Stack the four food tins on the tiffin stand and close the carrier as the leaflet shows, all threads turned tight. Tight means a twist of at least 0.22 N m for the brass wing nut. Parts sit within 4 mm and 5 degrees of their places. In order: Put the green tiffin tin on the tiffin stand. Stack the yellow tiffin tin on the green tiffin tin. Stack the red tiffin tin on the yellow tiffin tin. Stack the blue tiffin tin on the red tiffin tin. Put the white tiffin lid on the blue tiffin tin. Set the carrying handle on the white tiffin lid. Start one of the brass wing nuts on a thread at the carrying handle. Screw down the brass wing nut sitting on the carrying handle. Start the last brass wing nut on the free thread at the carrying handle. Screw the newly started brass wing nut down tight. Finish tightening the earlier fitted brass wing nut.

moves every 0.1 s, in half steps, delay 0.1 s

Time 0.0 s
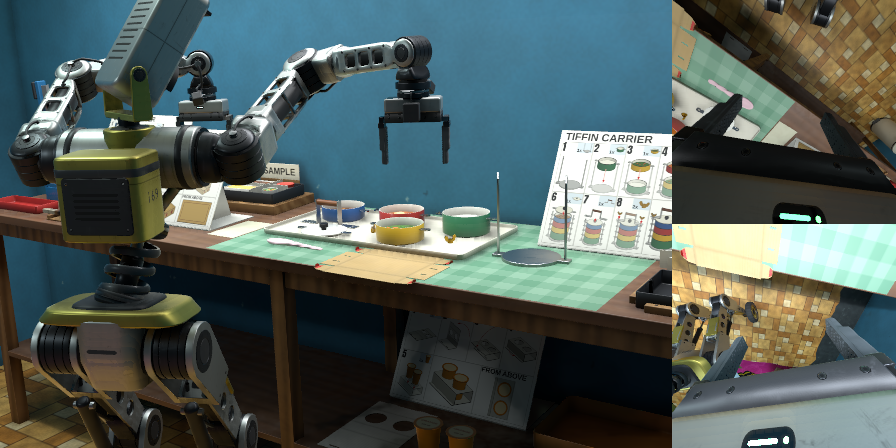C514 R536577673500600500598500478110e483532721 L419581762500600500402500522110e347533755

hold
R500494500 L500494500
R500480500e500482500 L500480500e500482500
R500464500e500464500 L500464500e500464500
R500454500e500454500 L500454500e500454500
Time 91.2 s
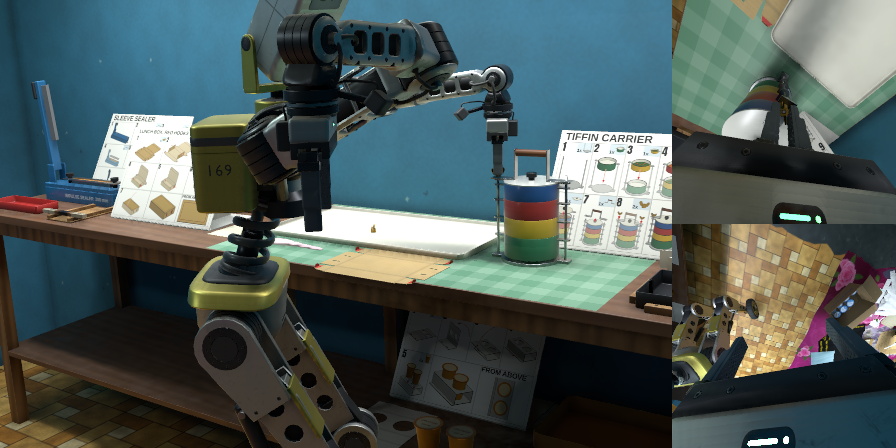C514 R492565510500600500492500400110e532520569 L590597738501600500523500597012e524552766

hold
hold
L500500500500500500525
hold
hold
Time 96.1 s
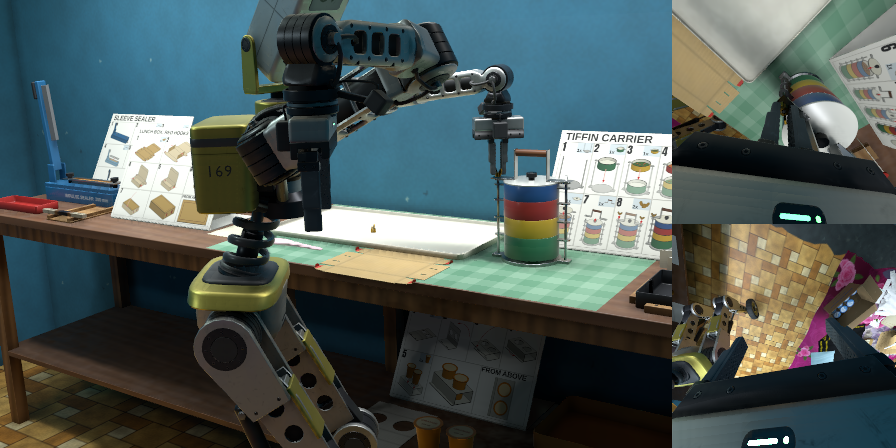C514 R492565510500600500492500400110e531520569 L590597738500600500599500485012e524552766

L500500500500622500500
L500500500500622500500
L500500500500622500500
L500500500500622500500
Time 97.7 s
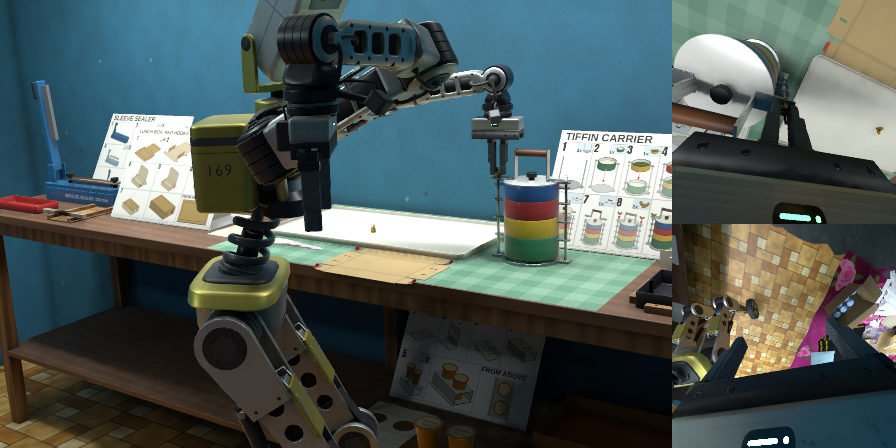C514 R492565510500600500492500400110e532520569 L590597738500600500418500557012e524552766

L500500500500622500500
L500500500500622500500
L500500500500614500500
L500500500500572500500
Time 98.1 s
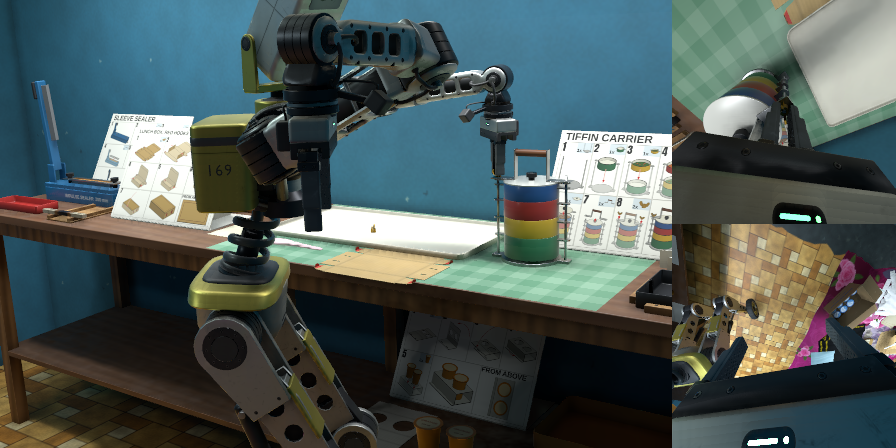C514 R492565510500600500492500400110e532520569 L590597738501600500493500600012e524552766

L500500500500526500500
hold
hold
L500500500500500500525
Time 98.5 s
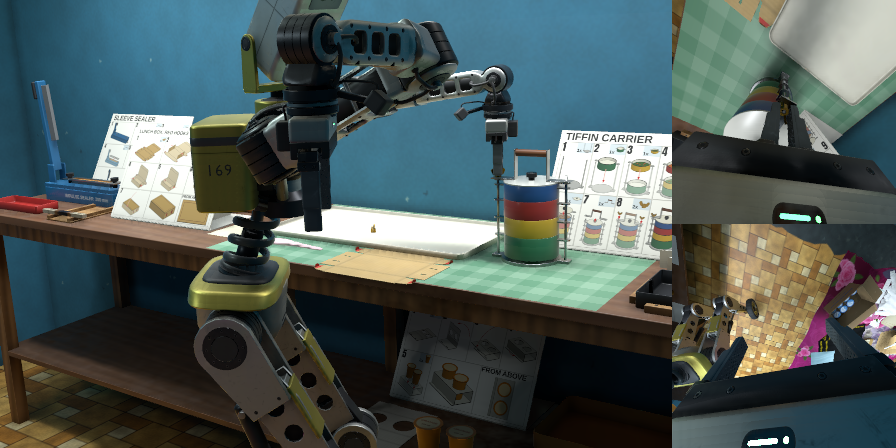C514 R492565510500600500492500400110e532520569 L590597738501600500525500597012e524553766

hold
hold
hold
L500494500500474500500e502490499
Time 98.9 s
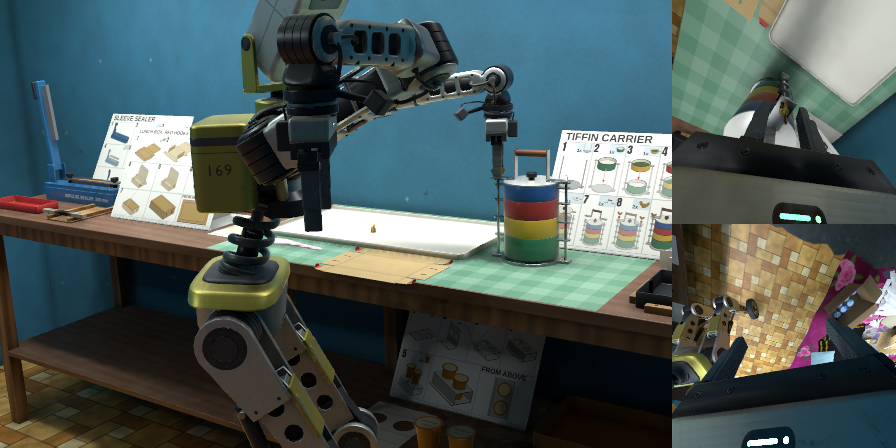C514 R492565510500600500492500400110e532520569 L590597738500600500525500597037e524553766

L500482500500426500500
L500476500500390500500
L500480500500380500500
L500486500500378500500
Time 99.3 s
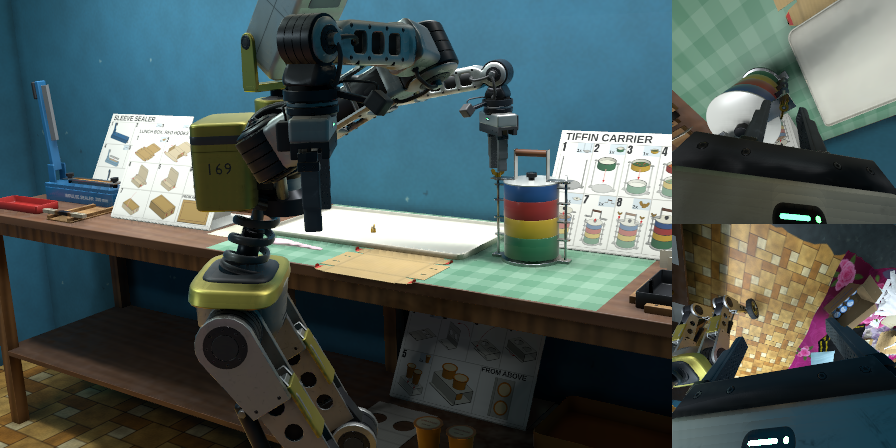C514 R492565510500600500492500400110e532519569 L590593738500600500458500591037e524551765

L500494500500378500500
L500498502500378500500e496494501
L500500502500378500500
L500500500500378500500
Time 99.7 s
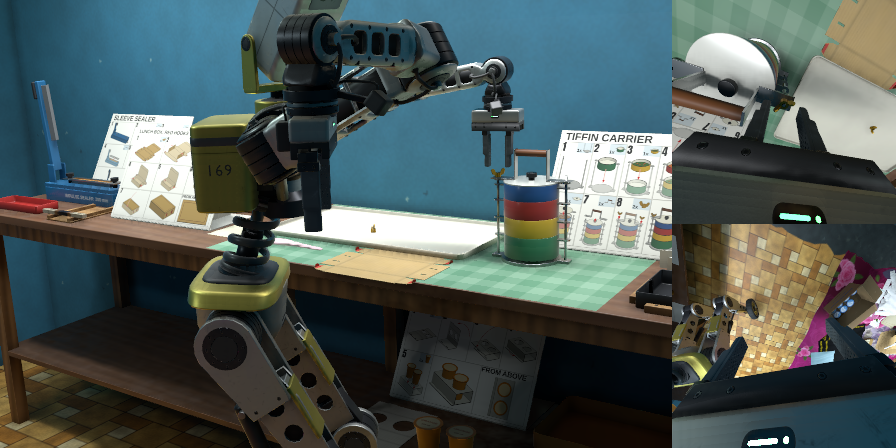C514 R492565510500600500492500400110e532520569 L590592738500600500406500534037e524550765

L500500498500380500500
L500500500500380500500
L500500500500378500500
L500500500500378500500e498496501
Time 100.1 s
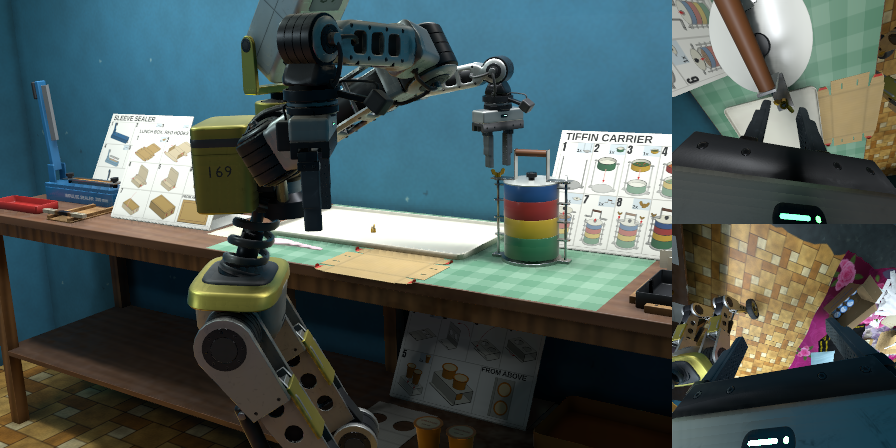C514 R492565510500600500492500400110e531520569 L590592738500600500415500448037e525550765

L500502500500378500500
L500500500500378500500
L500500500500378500500
L500500500500380500500
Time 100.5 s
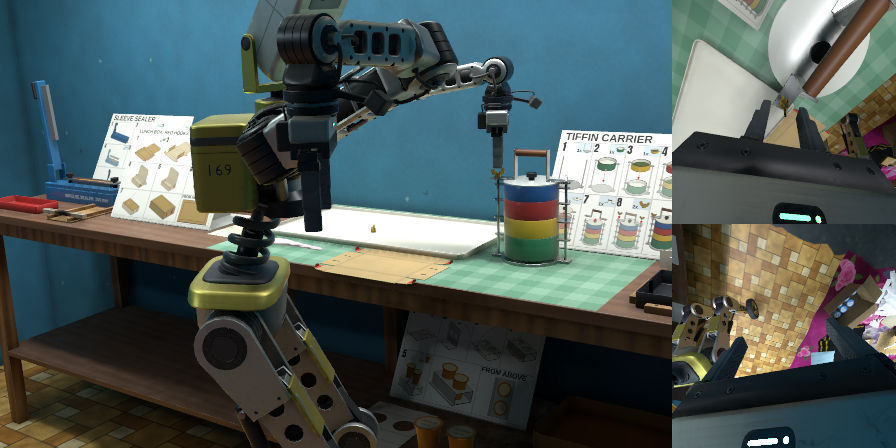C514 R492565510500600500492500400110e532520569 L590592738500600500500500400037e524550765

L500500500500380500500
L500500500500378500500e500496500
L500500500500378500500
L500500500500378500500
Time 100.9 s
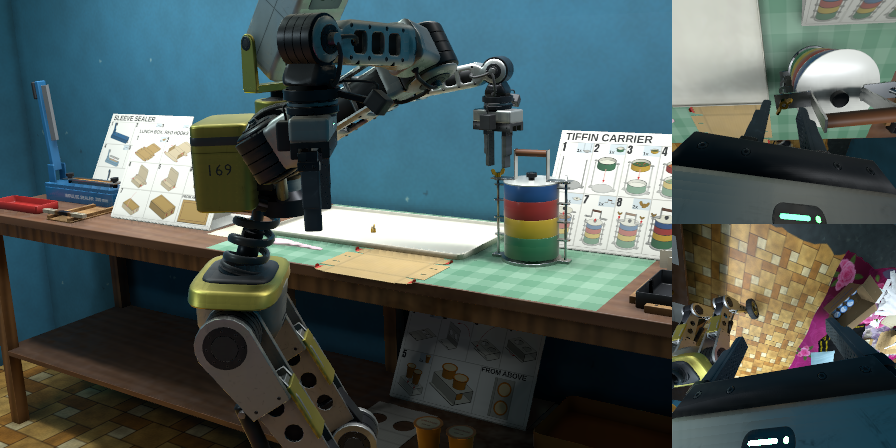C514 R492565510500600500492500400110e532519569 L590592738501600500578500437037e524550765

L500500500500378500500
L500500500500378500500e502494499
L500500500500380500500
L500510500500380500500
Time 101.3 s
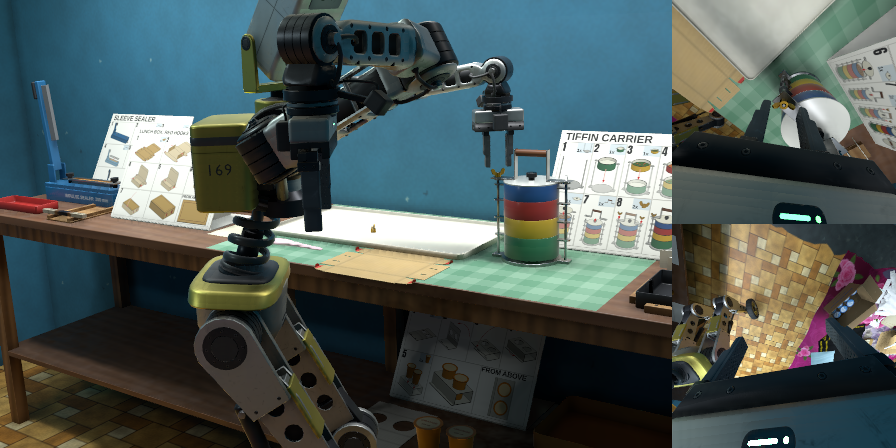C514 R492565510500600500492500400110e532520569 L590592738501600500599499511037e524550765

L500528500500378502500
L500530502500404502500
L500516500500452500500
hold
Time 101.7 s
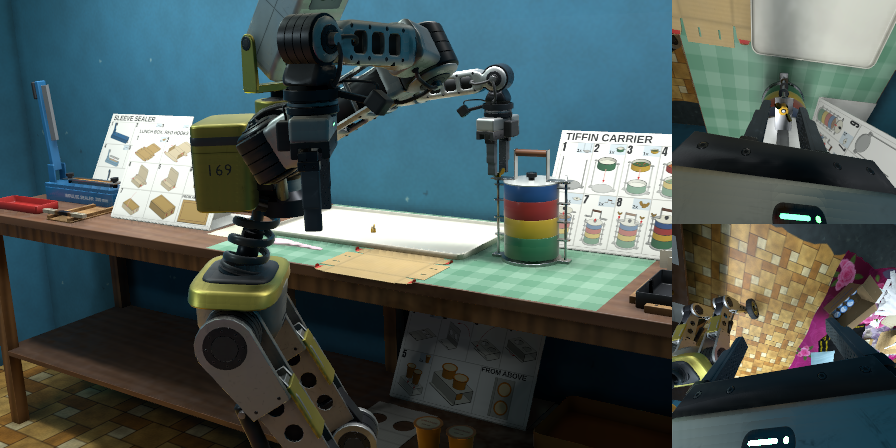C514 R492565510500600500492500400110e532520569 L590597738500600500565500576037e524551766

hold
hold
L500500500500502500463
hold
L500500500500500500500
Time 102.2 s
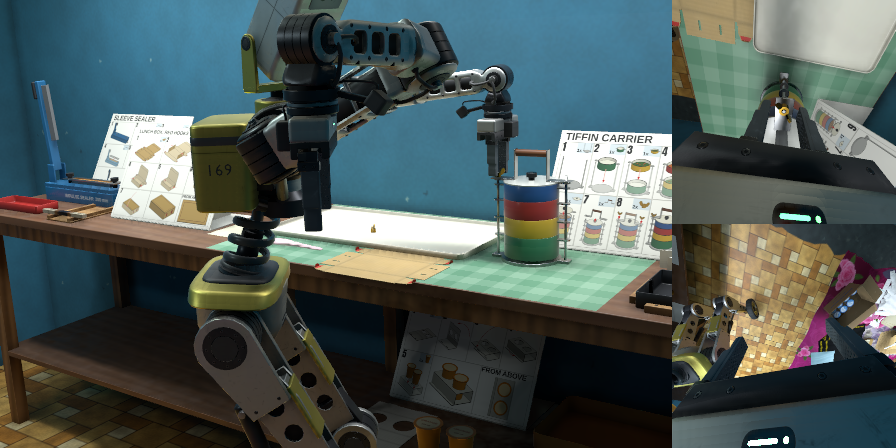C514 R492565510500600500492500400110e532520569 L590597738500600500564500577037e524551766

hold
L500500500500526500500
L500500500500574500500
L500500500500608500500e500496500
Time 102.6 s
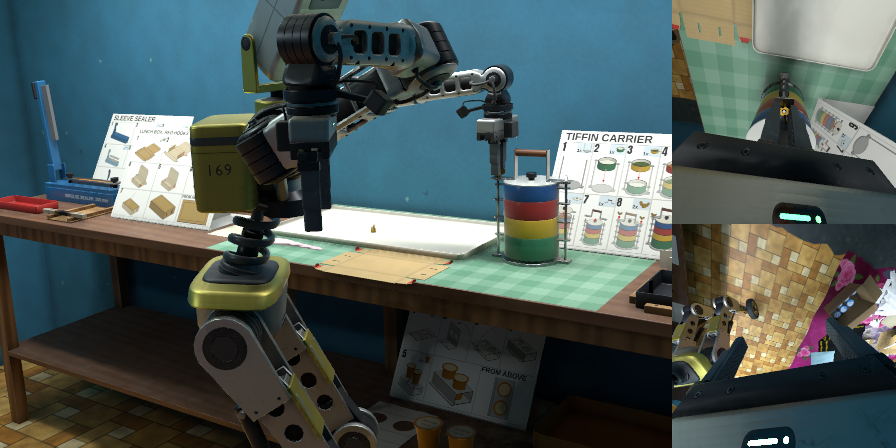C514 R492565510500600500492500400110e532520569 L590597738500600500574500567012e524551766

L500500500500620500500
L500500500500622500500
L500500500500622500500
L500500500500622500500
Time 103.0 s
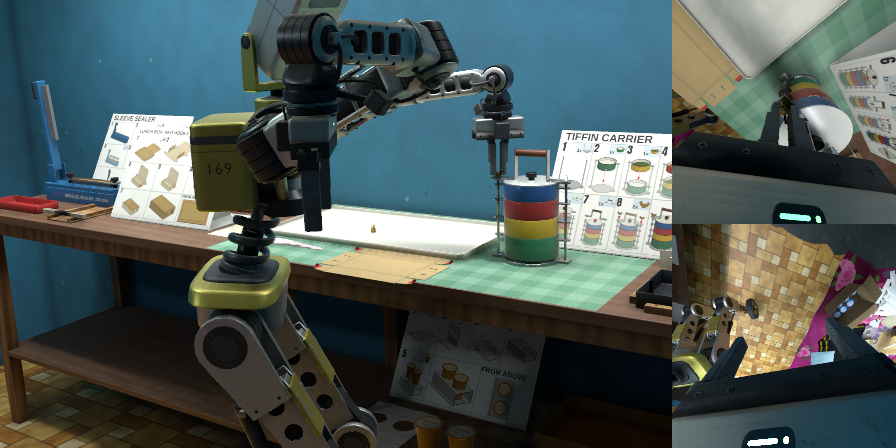C514 R492565510500600500492500400110e532519569 L590597738500600500600500497012e524551766

L500500500500622500500
L500500500500622500500e496496501
L500500500500622500500
L500500500500622500500
